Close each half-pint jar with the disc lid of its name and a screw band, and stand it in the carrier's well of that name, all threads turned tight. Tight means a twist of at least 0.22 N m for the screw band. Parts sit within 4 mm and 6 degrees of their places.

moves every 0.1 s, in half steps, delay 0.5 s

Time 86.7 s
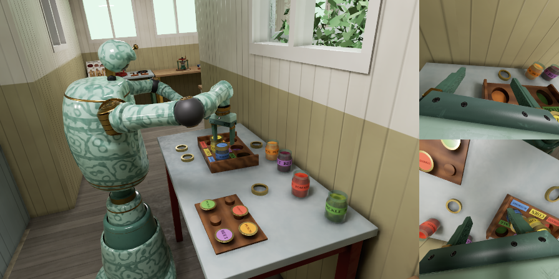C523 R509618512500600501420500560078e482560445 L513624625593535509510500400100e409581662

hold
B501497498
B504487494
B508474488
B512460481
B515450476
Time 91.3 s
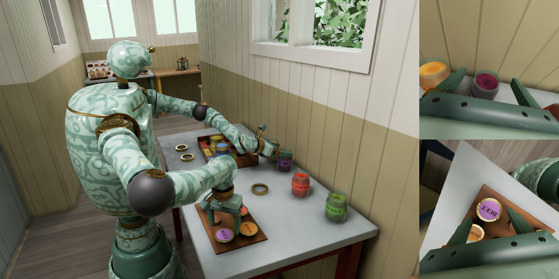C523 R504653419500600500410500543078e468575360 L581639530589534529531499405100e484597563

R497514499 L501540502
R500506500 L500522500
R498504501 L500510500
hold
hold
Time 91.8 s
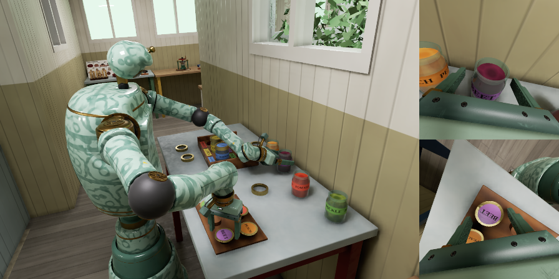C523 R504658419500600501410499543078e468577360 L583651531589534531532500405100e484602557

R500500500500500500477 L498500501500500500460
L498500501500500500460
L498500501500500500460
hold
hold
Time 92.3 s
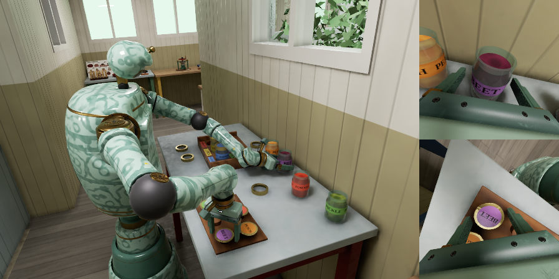C523 R504660419500600501410499543078e468577361 L583656531589534531532500405100e483605553

hold
R498486501500500500490 L500486500
R499470503500498500500 L497474499
R503450514500488500500 L489464489500508500500
R511436528500476500500e519472510 L472464475500518500500
R521428546500468500500 L457462459500526500500
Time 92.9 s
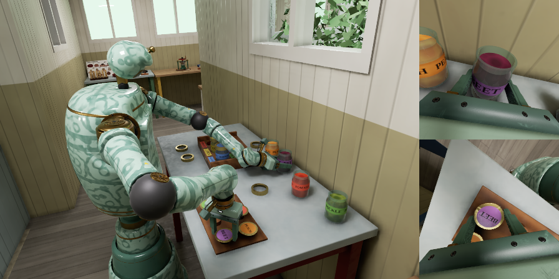C523 R504660419500600501410499543062e468577361 L583656531589534531532500405066e482606553

R526426559500466500500 L447460448499534498500e498470564
R529428566500464500500 L442456442499538498500
R533430571500462500500 L439454441500538500500
R535434574500464500500 L437454441500538500500
R533434577500464500500 L437454439499540498500
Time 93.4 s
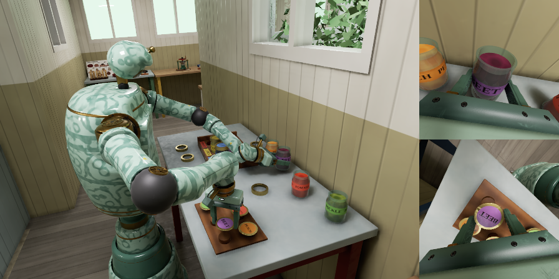C523 R506648423500600501405500532062e469574361 L579650527591535523524500403066e483603560

R533434577501464497500 L437454439499540498500
R535432576501462497500 L437454439500540500500
R535434576502462499500 L437454439500540500500
R536434578500464500500 L435454440500540500500
R536436578500464500500 L439458445499536498500
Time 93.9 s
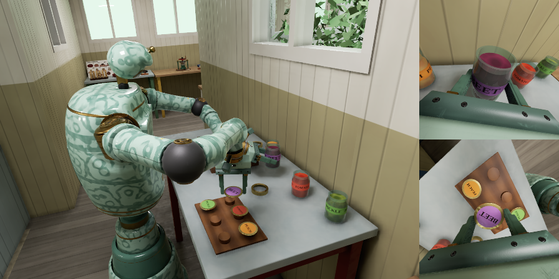C523 R514630441499600500400499500062e484565373 L564639512593535492491500400066e482595575

R533438577501464497500 L449464454499530498500e501466508
R532442573501464497500 L463476468500522500500
R533446571502462499500 L476484479500514500500
R532454567502462499500 L489490489
R529464566501464497500 L494492496
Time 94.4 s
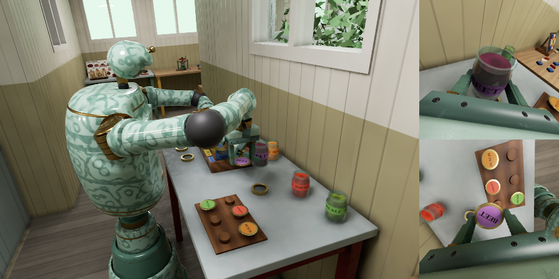C523 R524613462499600499406499466062e496554392 L548628496584535460457500410066e481586583

R525478557501464497500
R522494549501464497500
R516516534501468497500
R508534520500474500500
R503534507500486500500
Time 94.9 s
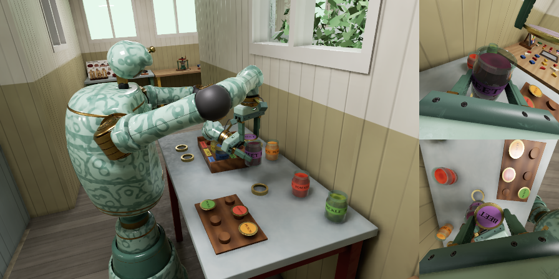C523 R532599481500600500423500436062e500545413 L541623490578535448445500417066e481580584

R501524502
R497514499
R497506499
hold
hold
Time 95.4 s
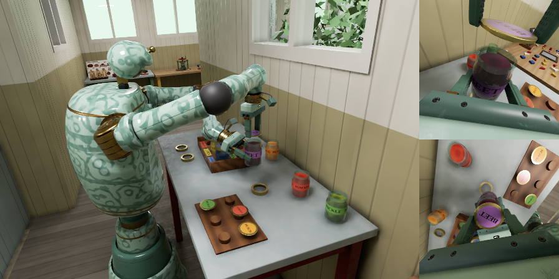C523 R537602491500600500443500418062e502546426 L541623490578535448445500417066e481580584

hold
R498508501498500501500
R498516501499500503500
R498518501499500503500
R500514500
R498508501
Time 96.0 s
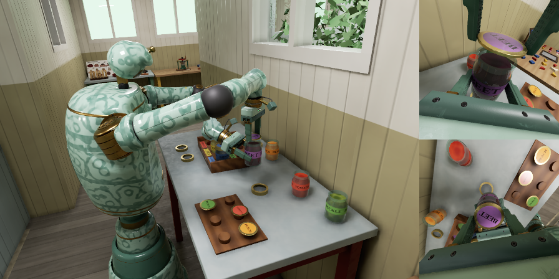C523 R537605491500600500444500417062e503548426 L541623490578535448445500417066e481580584

R497504499
R497502499
R497502499500500500526
R498500501
hold
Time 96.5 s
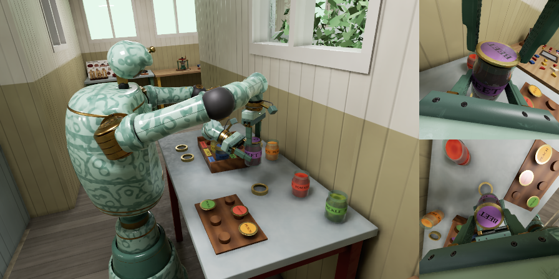C523 R537609491499600499444499417062e504550427 L541623490578535448445500417066e481580584

hold
hold
hold
R497490499
R497478499 L499498503
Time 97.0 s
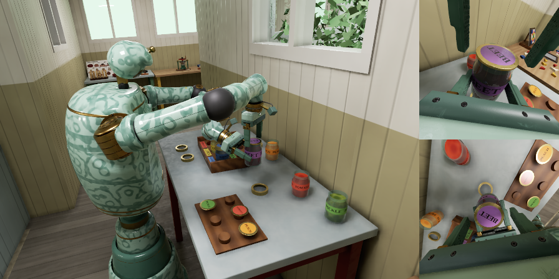C523 R537610491499600499444499417088e504550426 L541623490578535448445500417066e481580584

R498462501500496500500 L503498512499498498500
R498450501500494500500 L507498527499494498500
R502454499502492499500 L513496553500488500500
R506472498502488499500 L520496576500484500500
R513506495500486500500 L528498595499480498500
R517540495500488500500 L530500600499478498500
R519566494499490498500 L530498605500476500500
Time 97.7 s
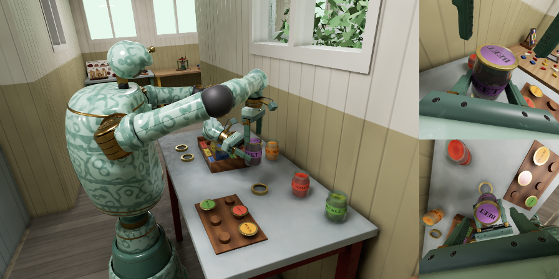C523 R537604491499600499445499416088e503548427 L541624491579534449446500416066e481580584

R519578492499490498500 L528496601500478500500
R515584494500490500500 L526496591499480498500e472490533
R511584495500490500500 L520498576499482498500
R509588496501490497500 L513498553500488500500
R507586497501490497500 L508498529500492500500
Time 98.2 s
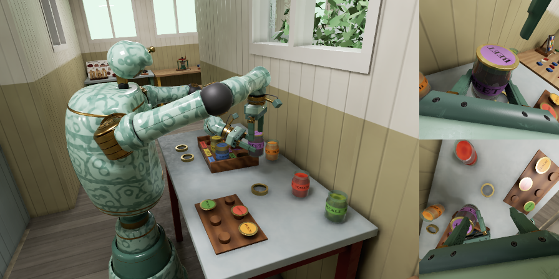C523 R540605490499600500454499411088e503547427 L548624514586534463460500408066e474580595

R503584497500490500500 L503496512
R501584497500490500500 L500496504
R502584499501490497500
R502578499501490497500
R499566498500492500500
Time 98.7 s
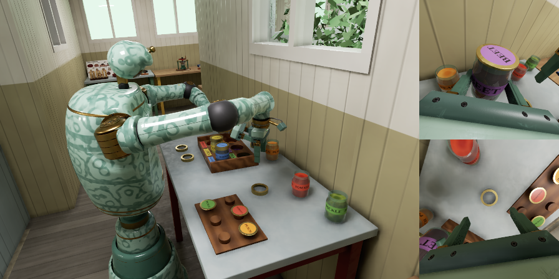C523 R544628489500600500463500407088e506559428 L553624534591534476474500403066e467579603

R499552498500494500500
R500534500
R498520501
R497508499
R497504499
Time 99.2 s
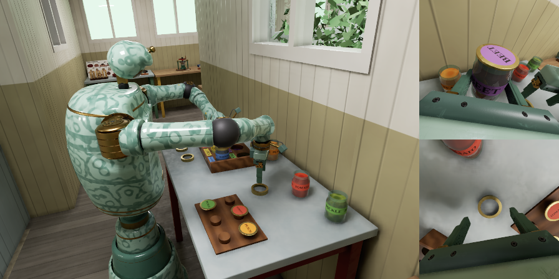C523 R545650489500600500472500404088e507573429 L554624535591534477476500403066e466579603

hold
hold
hold
R497506499
R496516500
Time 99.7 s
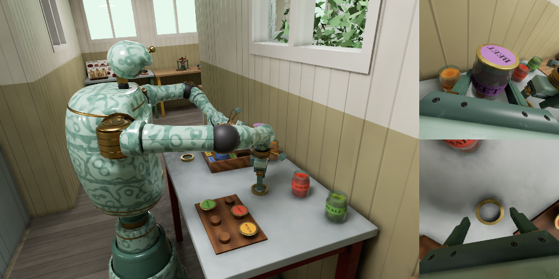C523 R545657489500600500473500404088e507578431 L554624535591534477475500403066e467579603

R494528500
R494534500
R494530500
R497518499
R500506500
R498504501
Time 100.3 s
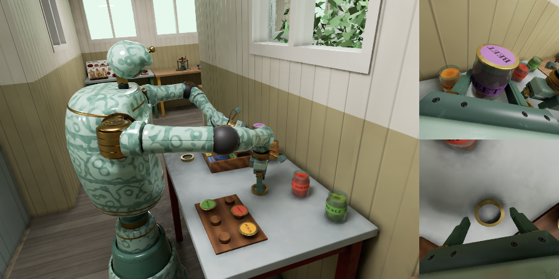C523 R544659489500600500473500404088e507579431 L554624535591534477475500403066e467579603

hold
hold
R499498498499500498471
hold
hold
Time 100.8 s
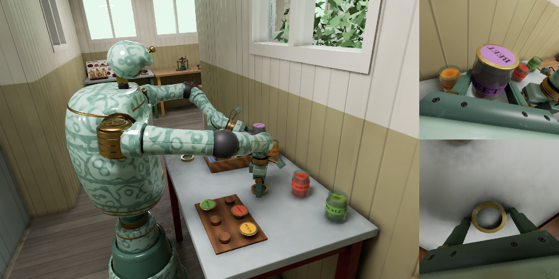C523 R544665489500600500474500404088e506583432 L554624535591534477475500403066e467579603

hold
hold
hold
R498484501
R498466501
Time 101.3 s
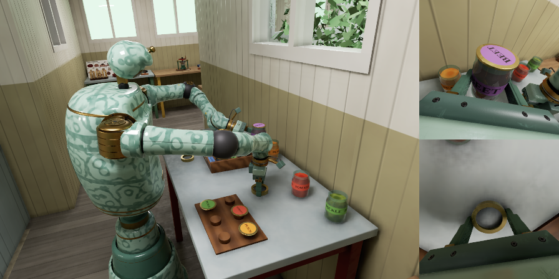C523 R544665489500600500474500404070e506583432 L554624535591534477475500403066e467579603

R494438500502496499500
R490414502504492498500
R490398502504490498500 L497496493502502499500
R488392503504490498500 L493496483
R488388503503490497500 L489496468500506500500
R488388503503490497500 L483498453499510498500
R488388503504490498500 L480496439499514498500
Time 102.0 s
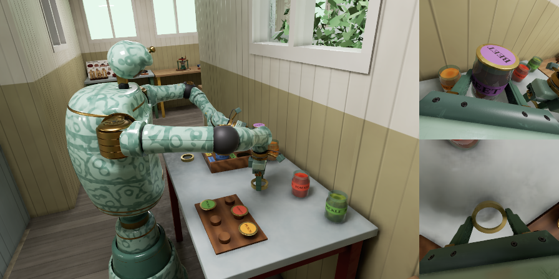C523 R543656489501600501475501403070e507579430 L554624535591534477475500403066e467579603

R486390503504488498500 L477496427500516500500
R486392503503488497500 L475496424500518500500
R488394503503488497500 L475496422500518500500
R488406503504486498500 L475496422500518500500
R488428503506486498500 L475498422500516500500
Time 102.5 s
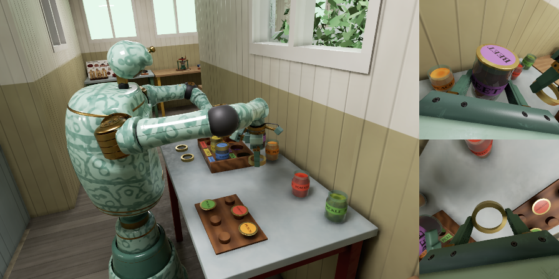C523 R541628490504600504484505401070e506561423 L551624527590534472470500405066e468579601

R493472503505488496500 L476498425499516498500e524500464
R494512502503490497500 L477496434499516498500
R498528501502494499500 L482496445500514500500
R497524499 L485498457500510500500
R497514499 L489496472
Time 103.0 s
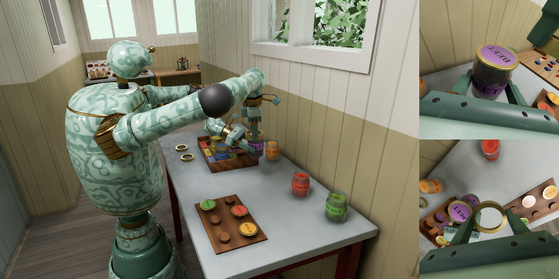C523 R538601490506600508496508400070e502546421 L546623507584534458456500410066e475580594

R498506501 L492496486499504498500
R498502501 L495496493
L498498496
hold
L497498499500500500500
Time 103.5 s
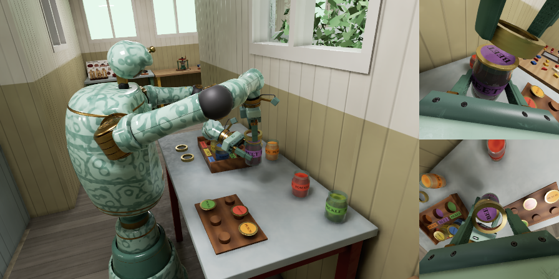C523 R537604491506599511502510401070e502547419 L541624491579534449445501416066e480580585

hold
L498496501
hold
hold
hold
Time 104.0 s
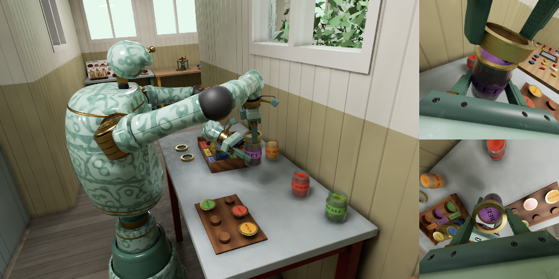C523 R537605491506599511502510401070e502547419 L541623490578534448444501417066e481581584

R497504497499500498500
R496512495
R496514495
R497510499
R501504502
R502502506498500501500
R502500506496500502500
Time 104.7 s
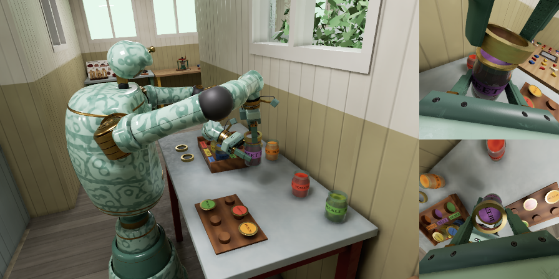C523 R537605491507599510502510401070e502547418 L541623490578534448444501417066e481580584

R500500506494500502500
R499502503491500506500
R497506499487500510500
R497508497489500509500
R497508499493502505500
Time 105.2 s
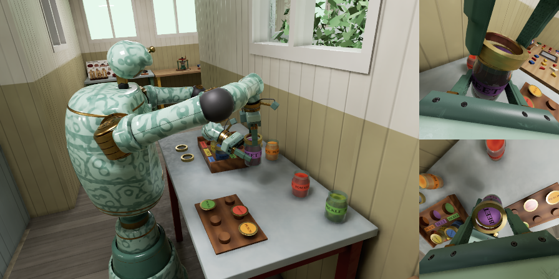C523 R537608491507599509502509400070e503549419 L541623490578534448444501417066e481580584

R497506497496516502500
R497502499500534500500
R497500499500566500500
R497500499500594500500e504514494
R497500499500608500500
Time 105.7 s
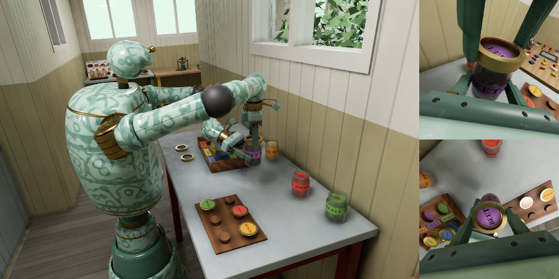C523 R537609491501600501502501400070e503548425 L541623490578534448444501417066e481580584

R497500499500612500500
R497500499500612500500
R497500499500610500500
R497500499501610502500
R497500499500612500500
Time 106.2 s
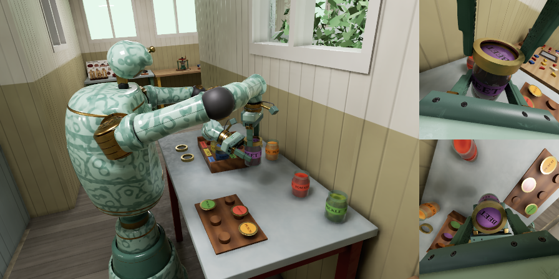C523 R537610491500600500449500414070e503550426 L541623490578534448444501417066e481580584

R497500499498612501500
R497500499498612501500
R498500501500610500500
R497500499500610500500
R497500499500610500500
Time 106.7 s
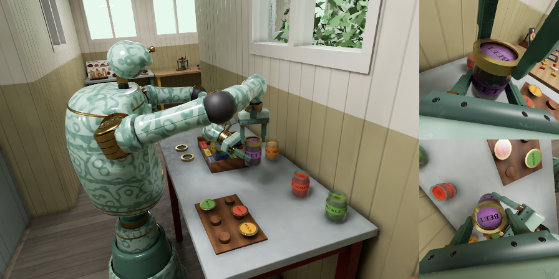C523 R537610491500600500400500498070e504552425 L541623490578534448444501417066e481580584

R497500499498612501500
R498502501498612501500
R498502501498610501500e504522498
R498500501498612501500
R497500499500612500500
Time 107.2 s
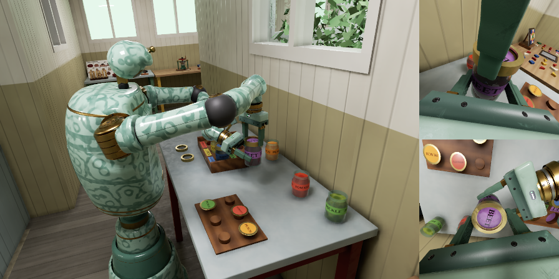C523 R537610491500600500445500584070e505554425 L541623490578534448444501417066e481580584

R499500498500610500500
R497502499498610501500
R500502500498612501500
R500502500498612501500
R499502498498612501500
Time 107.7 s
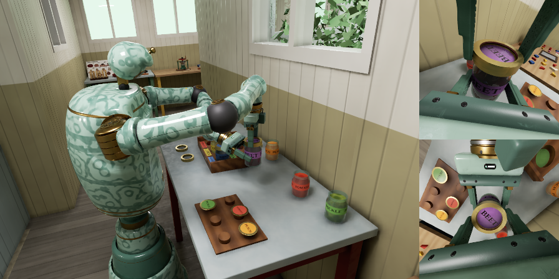C523 R537610491500600500543500590070e506559425 L541624490578534448444500417066e481581584

R497502499498608501500
R497500499500588500500
R497502499500566500500
R499500498500536500500
R499500498500512500500
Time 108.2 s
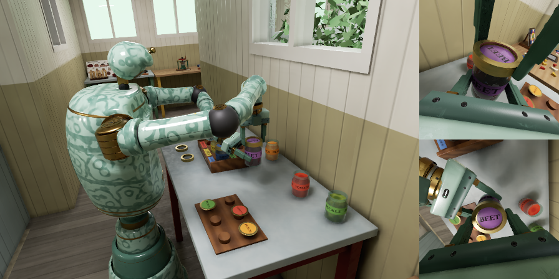C523 R537611491500600500599500512070e506563425 L541624490578534448444501417066e481581584

hold
hold
R497500499500500500512
hold
hold
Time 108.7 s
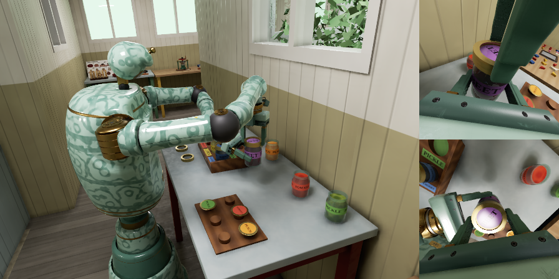C523 R537611491500600501588500453070e507566425 L541624490578534448444501417066e481581584

hold
R498498501500494500500
R498498501500476500500
R498498501500452500500
R498498501499426498500
R498498501499408498500
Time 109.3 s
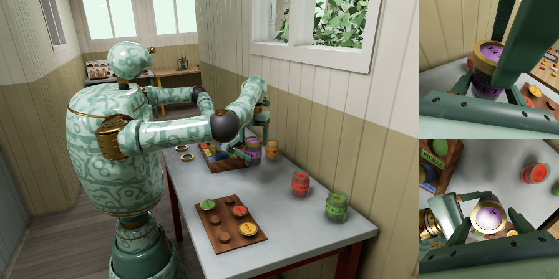C523 R537611491500600501588500452082e507566425 L541623490578534448444501417066e481581584

R497498499500402500500
R499498498502398499500
R499498498502398499500
R498498501501398497500
R498498501501398497500
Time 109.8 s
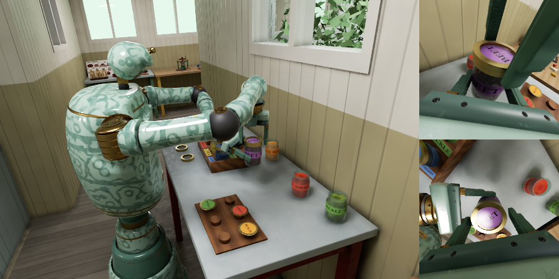C523 R537611491500600500599500484082e507564425 L541623490578534448444501417066e481581584

R498500501499398498500
R498498501499400498500
R498498501500400500500
R497498499500398500500
R500498500502398499500
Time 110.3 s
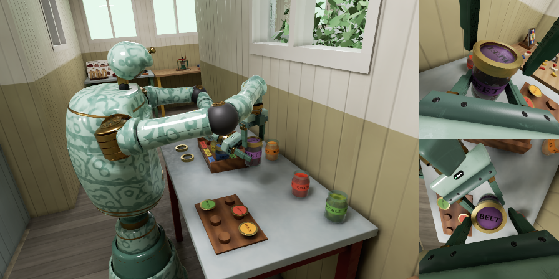C523 R537611491500600501573499569082e506560424 L541623490578534448444501417066e481581584

R498498501502398499500
R498498501501400497500
R498498501501398497500
R497498499499402498500
R499498498500416500500
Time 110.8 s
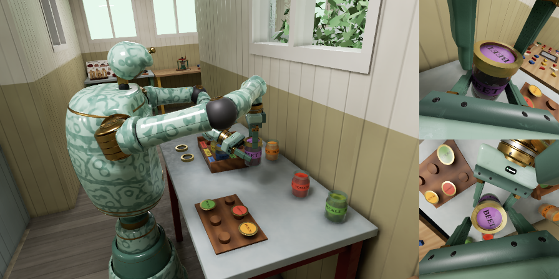C523 R537611491500600500488500599082e505556425 L541623490578534448444501417066e481581584

R497498499500436500500
R500498500500466500500
R498498501500488500500
hold
R497498499500500500481
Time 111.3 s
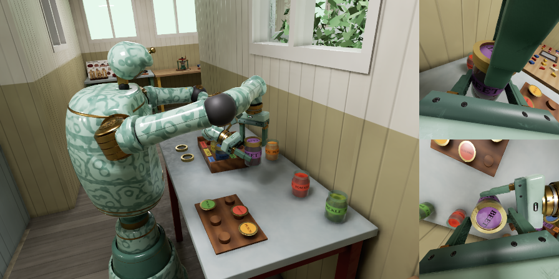C523 R537611491501600501414500551082e505553425 L541623490578534448444501417066e481581584

hold
hold
hold
R498500501500504500492
R498500501500524500500
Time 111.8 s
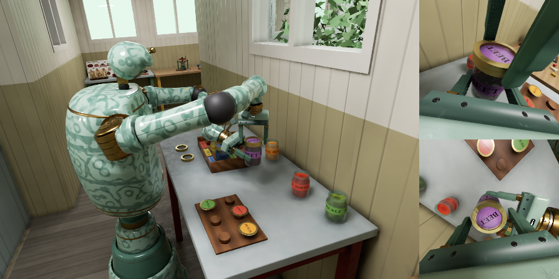C523 R537611491500600501402500522082e504553425 L541623490578534448444501417066e481581584

R498500501500548500500e501512497
R497500499500574500500
R499500498500594500500
R500500500500604500500
R498500501500604500500
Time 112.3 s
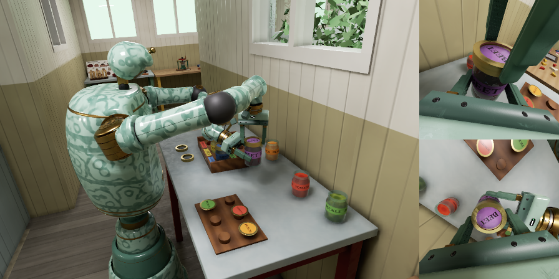C523 R537611491500600501403500525070e504553425 L541623490578534448444501417066e481581584

R498500501500604500500
R497500499500604500500
R497500499501606502500
R499500498501606502500
R500500500498606501500e503522501
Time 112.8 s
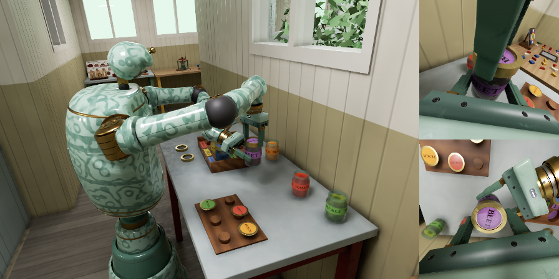C523 R537611491500600501448500585070e505555425 L541623490578534448444501417066e481581584

R498500501498604501500
R498500501500604500500
R497502499501602502500
R497500499501590502500
R497500499500572500500
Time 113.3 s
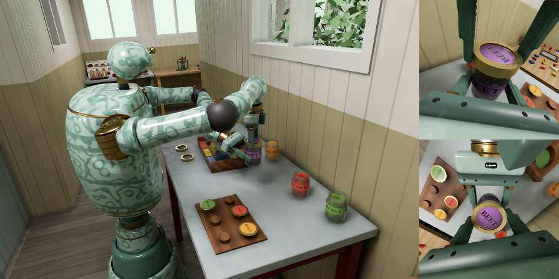C523 R537611491501600501540499592070e506558424 L541623490578534448444501417066e481580584

R498500501500552500500
R498500501500536500500
R500500500500526500500
R499500498500520500500
R500500500500514500500
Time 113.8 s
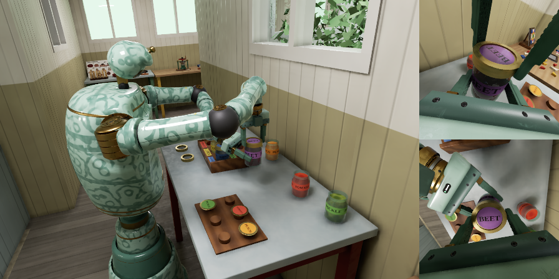C523 R537611491500600500596500527070e506563425 L541623490578534448444501417066e481580584

R500500500500512500500
hold
hold
hold
B501504506
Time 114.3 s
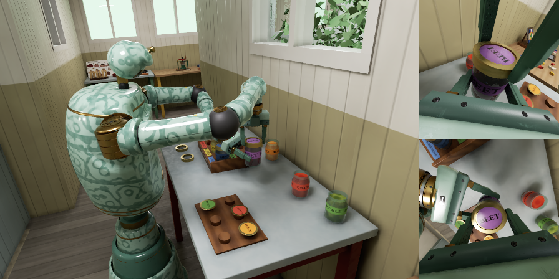C523 R537611491500600500600500504070e506564425 L541624490577534446443500418066e480580584

B501510517
B502518530
B503525543
B504532553
B504537562
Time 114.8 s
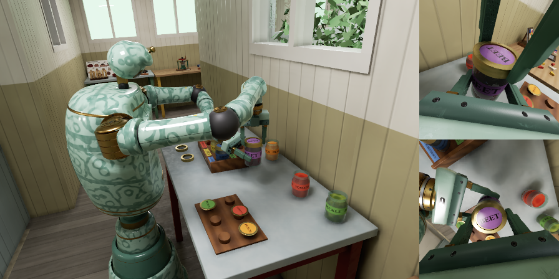C523 R537611491500600500600500501070e506564425 L541623490577534446443500418066e481580584

B504541569
R496498502 B504544574
B504547578
B504547579
B504546578
